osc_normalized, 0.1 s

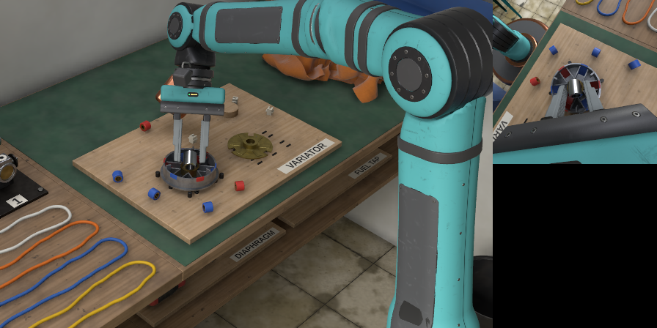R 600 -53 53, -35 42 -84, 77 64 0, 33. Camera -175 846 893, 48 -66 -58, -78 -63 7

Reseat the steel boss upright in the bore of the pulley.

[-0.002, 0.003, -0.001, 0.004, 0.003, 0.000, 1.00]
